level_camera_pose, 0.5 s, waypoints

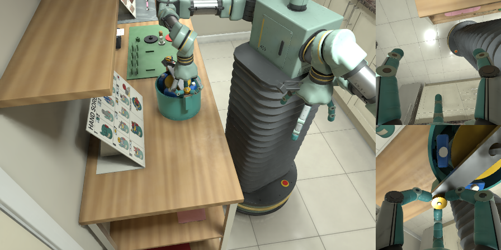R -24 726 821, 0 100 0, 83 0 55, 30, tips 0 -22 131, 21 11 132, -21 11 132. L 326 592 545, 0 100 0, -48 0 88, 142, tips 0 82 147, 71 -41 147, -71 -41 147. Base. Camera 1780, -2 75 66, 100 3 0
R494682455500600500583500555030t500500500i500500500m500500500 L582648386500600500452500588142t500500500i500500500m500500500 B500500500

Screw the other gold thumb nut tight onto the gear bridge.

R494682455500600500482500598028t500501500i499499500m501500499
